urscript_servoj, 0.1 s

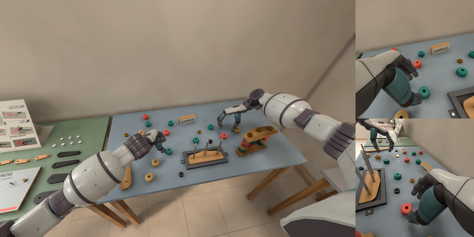R joints 56 59 -55 62 119 -72 -57, 639 -491 856, -32 28 -90, 65 76 0, 50, tips 21 23 153, 34 93 155, 9 93 154. L joints 47 31 -62 112 18 -65 78, 605 -67 868, 0 -41 -91, -100 -1 0, 50, tips 21 -23 153, 34 -93 155, 10 -93 154. Torso joints 545. Camera 139 -22 1527, 69 -19 -70, -27 -96 0
servoj([0.9835, 1.0271, -0.9596, 1.0794, 2.0794, -1.2649, -0.9886]) # right
rq_move(149) # right
set_thumb([0.021, 0.023, 0.153]) # right
set_index([0.034, 0.093, 0.155]) # right
set_middle([0.009, 0.093, 0.154]) # right
servoj([0.8205, 0.5432, -1.0872, 1.9522, 0.3179, -1.1293, 1.3605]) # left
rq_move(148) # left
set_thumb([0.021, -0.023, 0.153]) # left
set_index([0.034, -0.093, 0.155]) # left
set_middle([0.010, -0.093, 0.154]) # left
set_torso([0.545])

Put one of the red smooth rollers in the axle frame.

servoj([0.9836, 1.0270, -0.9597, 1.0793, 2.0786, -1.2645, -0.9880]) # right
set_thumb([0.022, 0.022, 0.153]) # right
set_index([0.034, 0.093, 0.154]) # right
servoj([0.7988, 0.5393, -1.0881, 1.9410, 0.2953, -1.0986, 1.3667]) # left
rq_move(146) # left
set_thumb([0.022, -0.022, 0.153]) # left
set_middle([0.010, -0.094, 0.154]) # left
